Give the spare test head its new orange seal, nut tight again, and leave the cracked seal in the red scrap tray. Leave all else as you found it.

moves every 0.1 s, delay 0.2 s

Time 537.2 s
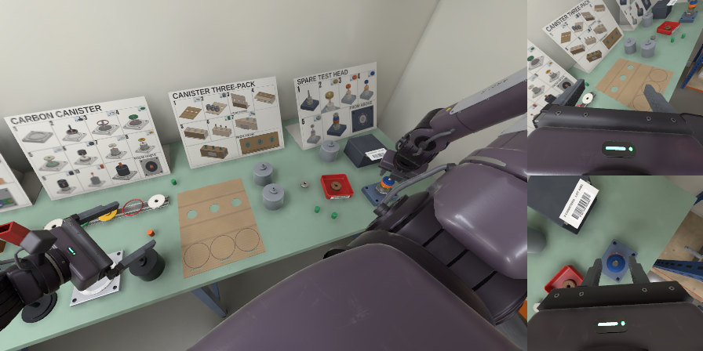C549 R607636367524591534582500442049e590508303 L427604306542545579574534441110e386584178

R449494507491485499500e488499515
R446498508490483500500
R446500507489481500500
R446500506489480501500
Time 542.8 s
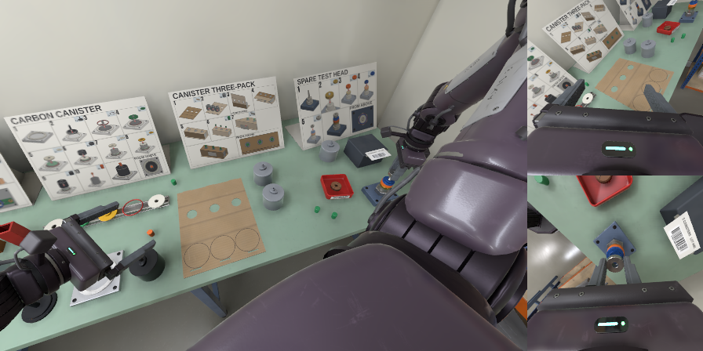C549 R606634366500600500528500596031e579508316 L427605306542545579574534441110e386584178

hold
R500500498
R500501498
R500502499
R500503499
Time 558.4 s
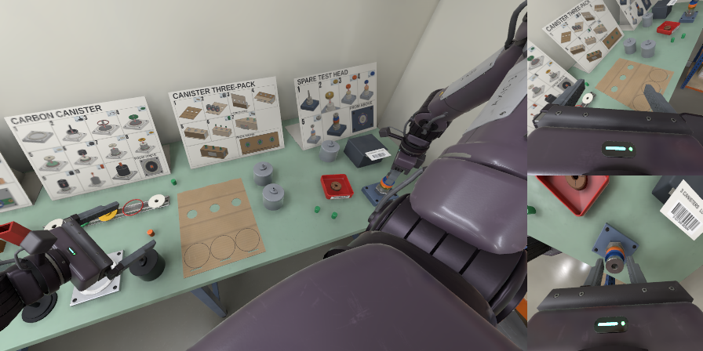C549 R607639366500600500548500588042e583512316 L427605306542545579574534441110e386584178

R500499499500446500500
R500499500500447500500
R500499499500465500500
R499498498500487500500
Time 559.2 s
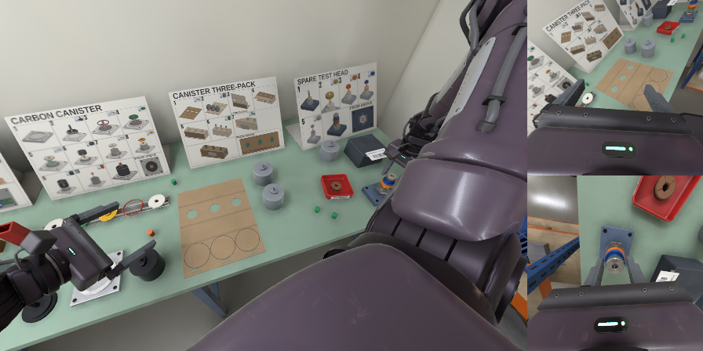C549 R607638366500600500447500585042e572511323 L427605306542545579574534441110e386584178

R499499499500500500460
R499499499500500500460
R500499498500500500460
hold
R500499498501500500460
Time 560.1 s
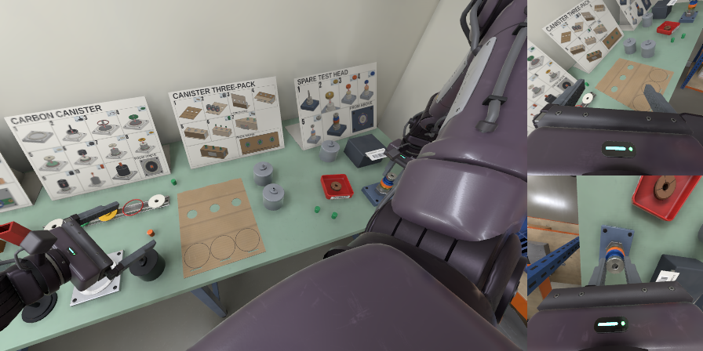C549 R607639366500600500447500585031e572511323 L427605306542545579574534441110e386584178

R500499499501554500500
R500499499500554500500
R500499499501554500500
R500499499501554500500
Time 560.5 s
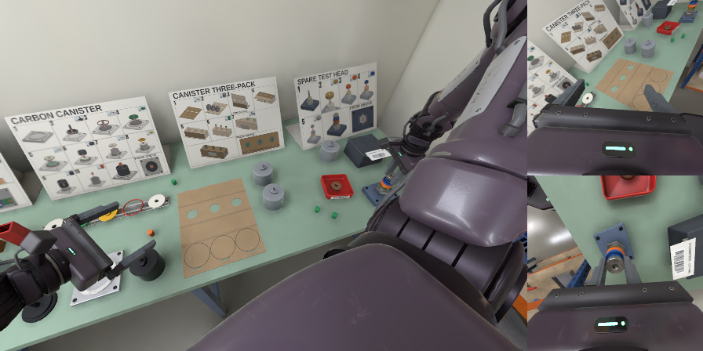C549 R607639366500600500508500600031e578511319 L427605306542545579574534441110e386584178

R500499499500554500500
R500499499501554500500
R500499499501554500500
R500499499500554500500
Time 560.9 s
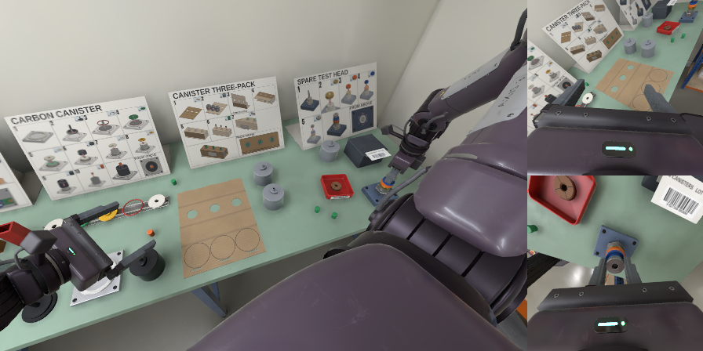C549 R607639366500600499579500561031e586513314 L427605306542545579574534441110e386584178

R500499499500554500500
R500499499501554500500
R500499499500555500500
R500499499500554500500
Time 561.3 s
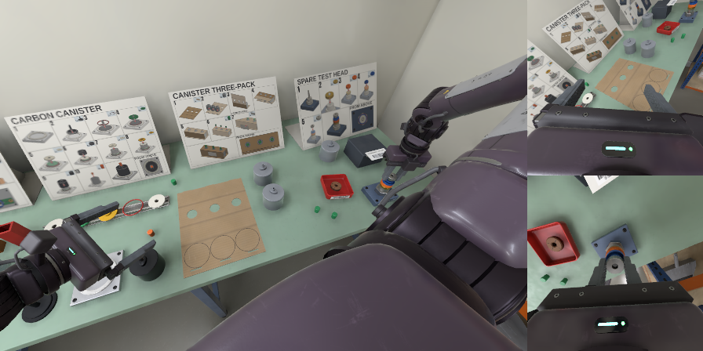C549 R607639366500600500599500483031e592517310 L427605306542545579574534441110e386584178

R500499499500554500500
R500499499500554500500
R500499499500554500500
R500499498500554500500
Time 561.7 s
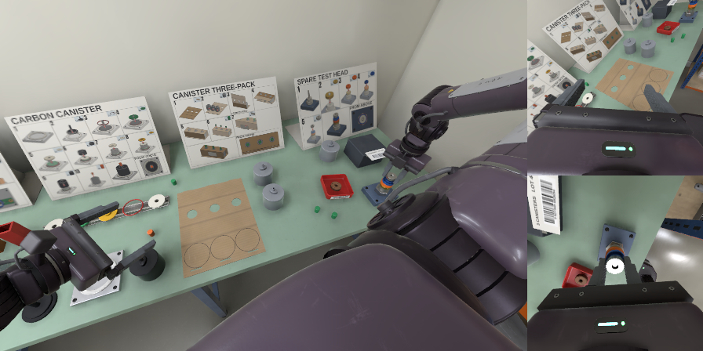C549 R607639366500600500553500415031e598521306 L427605306542545579574534441110e386584178

R500499498500554500500
R500499498500555500500
R500499498500555500500
R500499498500554500500
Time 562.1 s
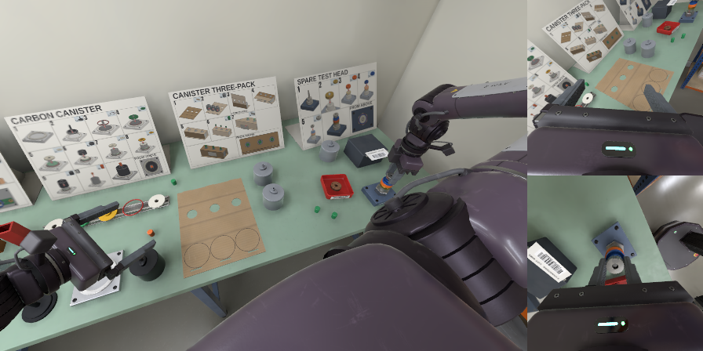C549 R607639366500600500473500404031e601526303 L427605306542545579574534441110e386584178

R500499498500554500500
R500499498500554500500
R500499498500554500500
R500499498500546500500
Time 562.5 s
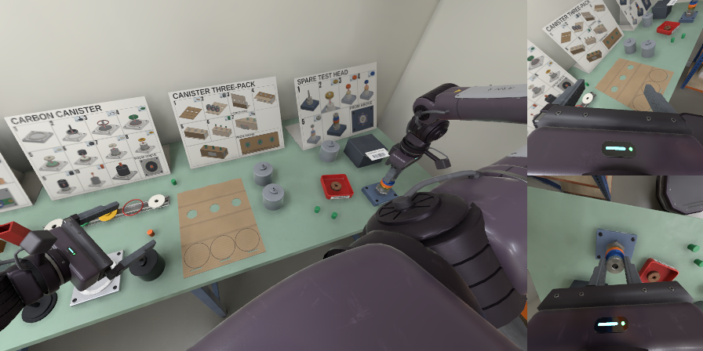C549 R607639366500600500410500456031e604530301 L427605306542545579574534441110e386584178

R500499498500524500500
R500499498500507500500
hold
hold
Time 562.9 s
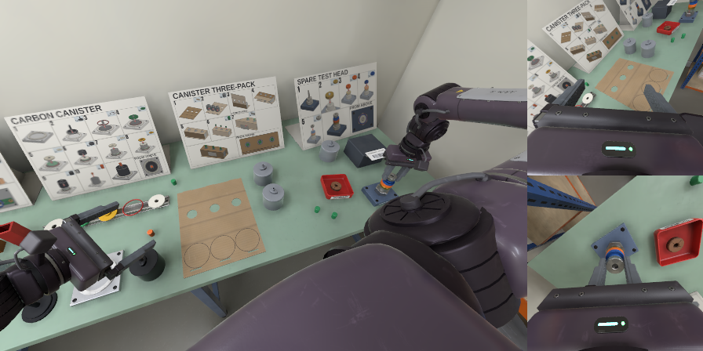C549 R607639366500600500401500517031e605532300 L427605306542545579574534441110e386584178

R500499498500500500511
hold
hold
hold
R500499499
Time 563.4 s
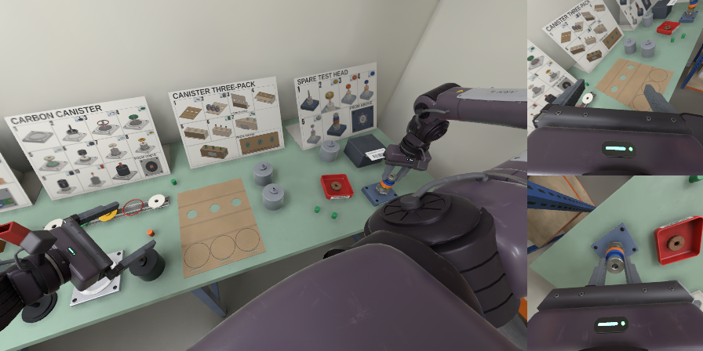C549 R607639366500600500402500519033e605532300 L427605306542545579574534441110e386584178

hold
R499499499500491500500
R499499499500469500500
R500499499500452500500
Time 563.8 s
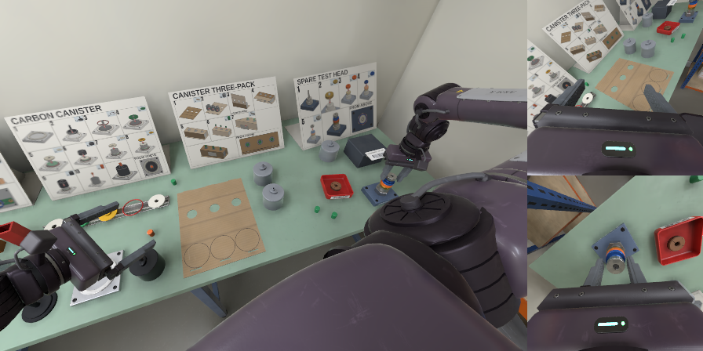C549 R607639366500600500401500517042e605533300 L427605306542545579574534441110e386584178

R500499498500447500500
R499498499501446500500
R500499499501446500500
R500499499500446500500
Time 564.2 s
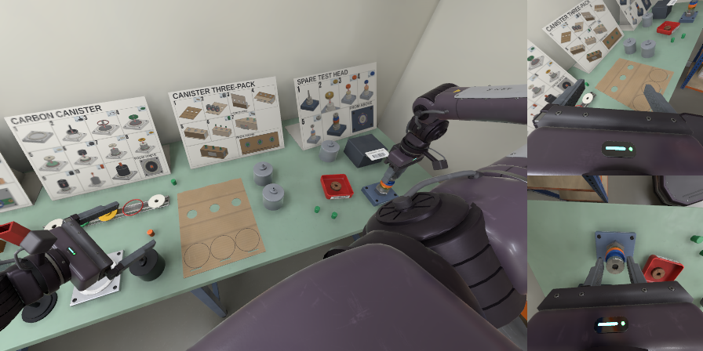C549 R607639366500600500414500448042e604530301 L427605306542545579574534441110e386584178

R500499498500446500500
R500499499500446500500e495494504
R500499499500445500500
R500498499501445500500
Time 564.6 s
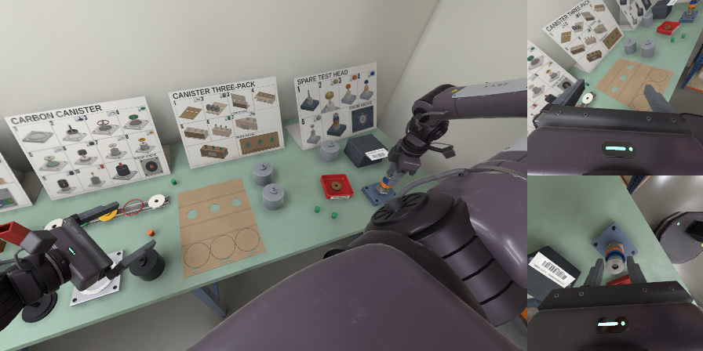C549 R607639366500600500481500402042e601525303 L427605306542545579574534441110e386584178

R500499498501446500500
R500499498500446500500
R500499498500446500500
R500498499501446500500
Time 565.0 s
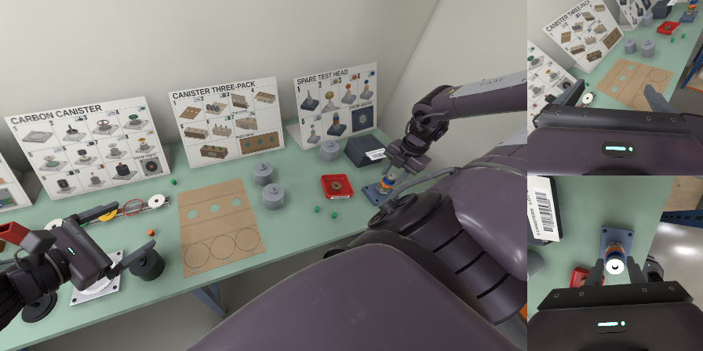C549 R607639366500600500560500420042e598521306 L427604306542545579574534441110e386584178

R499499499501446500500
R500499498500446500500
R500499499500446500500
R500499499500446500500
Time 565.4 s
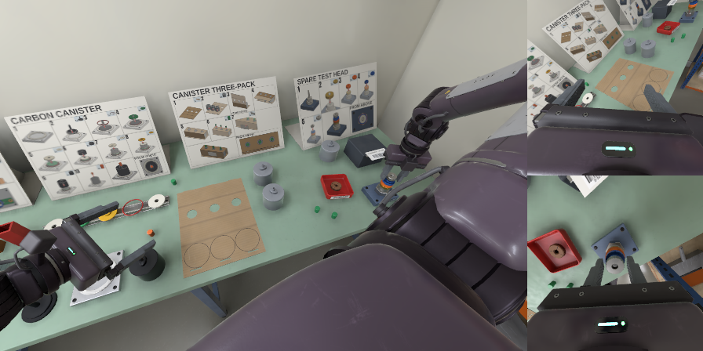C549 R607639366500600500600500492042e593517309 L427604306542545579574534441110e386584178

R500499498501445500500
R499498498501446500500
R500498498500446500500
R500499499500446500500
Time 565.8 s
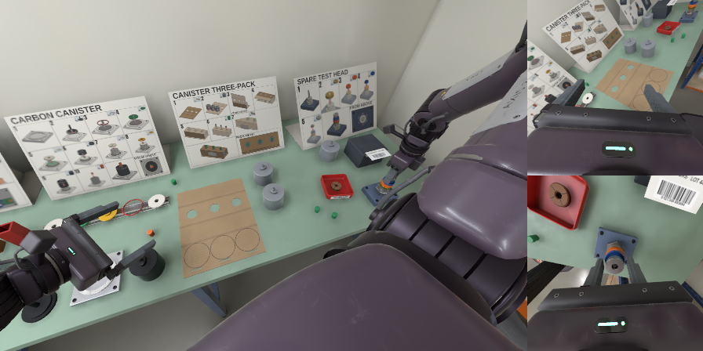C549 R607639366500600500573500569042e587513314 L427604306542545579574534441110e386584178

R500499499500446500500
R500499499500446500500
R500499498500446500500
R500499498500455500500
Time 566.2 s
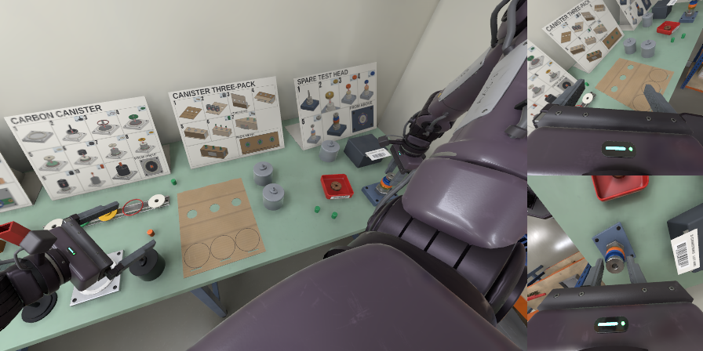C549 R607639366500600500498500600042e579511319 L427604306542545579574534441110e386584178

R500499498500476500500
hold
R500499499
hold
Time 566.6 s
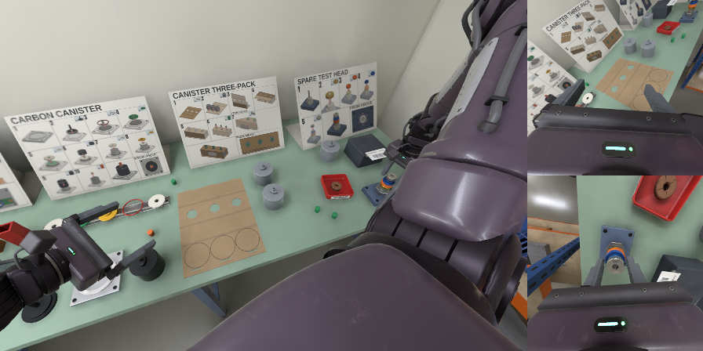C549 R607639366500600500447501585042e573511323 L427604306542545579574534441110e386584178

R500499499501500500460
R500499499501500500460
R499498499500500500460
hold
hold
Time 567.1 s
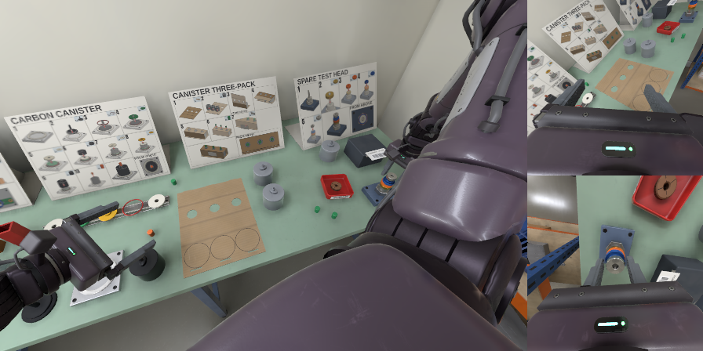C549 R607639366500600500447500585042e573511323 L427604306542545579574534441110e386584178

R500499499500500500490
R500499499500509500490
R500499499500530500490
R500499499500547500500
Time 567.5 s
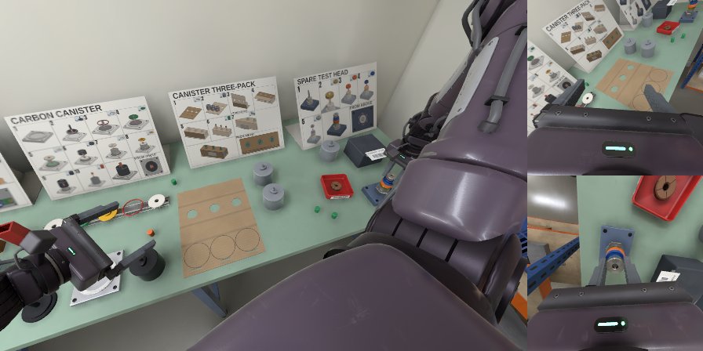C549 R607639366500600500447500585031e573511323 L427604306542545579574534441110e386584178

R500499499501554500500
R500499499501555500500
R500499499501554500500
R500499499501554500500
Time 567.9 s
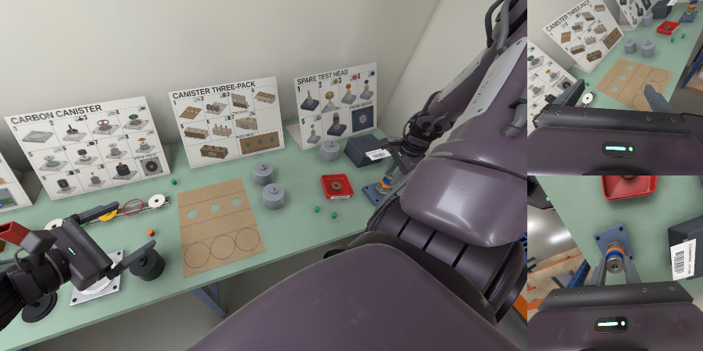C549 R607639366500600500507500600031e579511319 L427604306542545579574534441110e386584178

R500499499501554500500
R500499499501554500500
R500499499501554500500
R500499498501554500500
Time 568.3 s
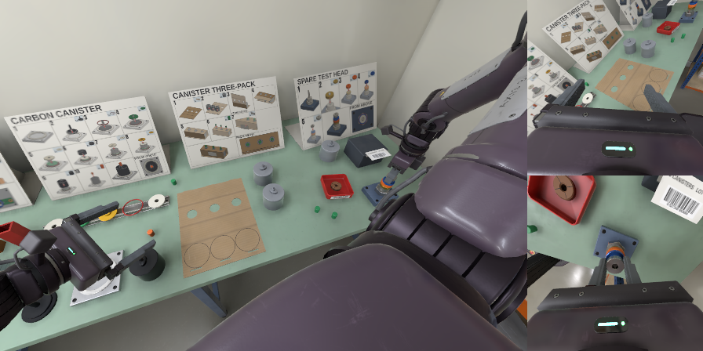C549 R607639366500600500579500561030e586513314 L427604306542545579574534441110e386584178

R500499498501554500500
R500499498500555500500
R500499498500554500500
R500499498500554500500
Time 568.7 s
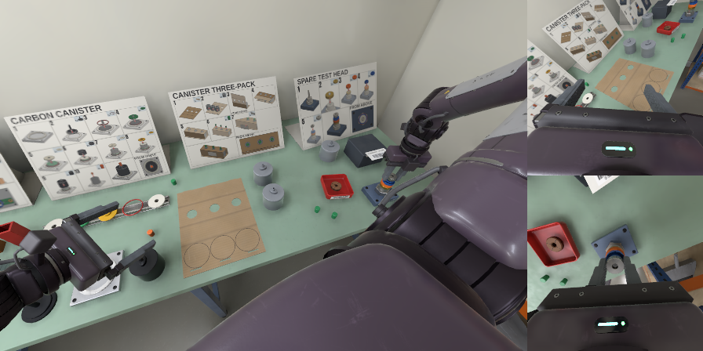C549 R607639366500600500598500483030e593517309 L427604306542545579574534441110e386584178

R500499498500554500500
R500499498500554500500
R500499498500555500500
R500499498500555500500
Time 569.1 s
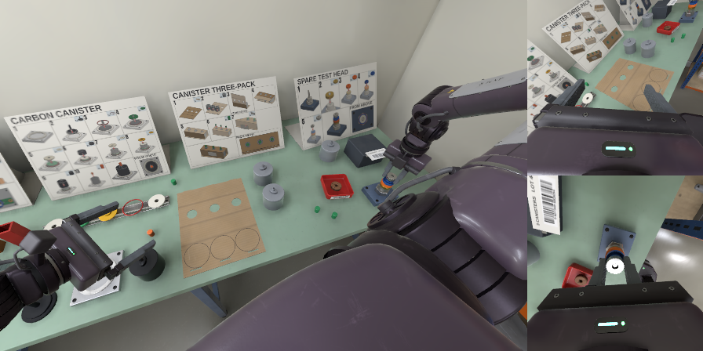C549 R607639366500600500553500415030e598521305 L427604306542545579574534441110e386583178

R500499499500554500500
R500499499500554500500
R500499499500554500500
R500499498500554500500
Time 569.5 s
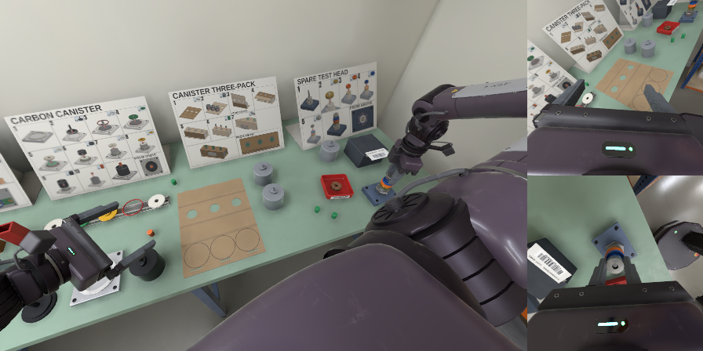C549 R607639366500600500472500404030e601526303 L427604306542545579574534441110e386583178

R500499498500554500500
R500499499500554500500
R500499499501554500500
R500499499501546500500
